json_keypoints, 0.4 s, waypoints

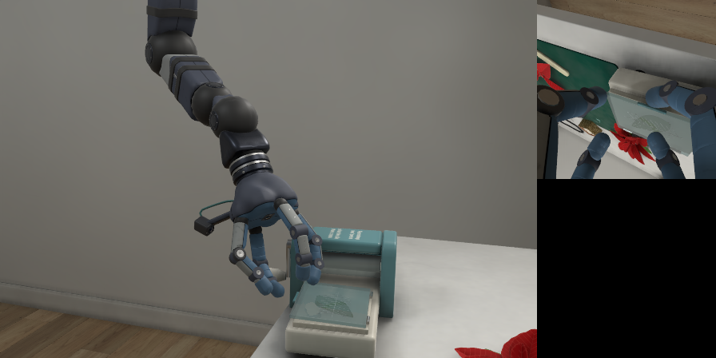R 252 -214 86, 46 -39 -79, 64 77 -1, 58, tips 0 -36 147, 35 0 147, 4 38 147, -35 0 146. Base. Camera 447 -872 361, -31 93 -20, 95 32 0
{"arm": {"points": [196.3, -166.6, 181.0, 227.1, -243.7, 86.0, 276.8, -183.6, 85.3], "thumb": [0.0, -35.9, 146.5], "index": [35.1, 0.2, 146.5], "middle": [3.6, 38.2, 147.3], "ring": [-35.1, 0.0, 146.4]}, "base": [0.0, 0.0, 0.000]}

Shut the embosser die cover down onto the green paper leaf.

{"arm": {"points": [169.5, -172.4, 253.1, 185.4, -251.8, 153.8, 243.3, -183.4, 148.9], "thumb": [0.0, -42.7, 146.5], "index": [43.3, 0.2, 146.5], "middle": [0.6, 43.2, 146.3], "ring": [-43.5, 0.0, 146.4]}, "base": [0.0, 0.1, 0.000]}
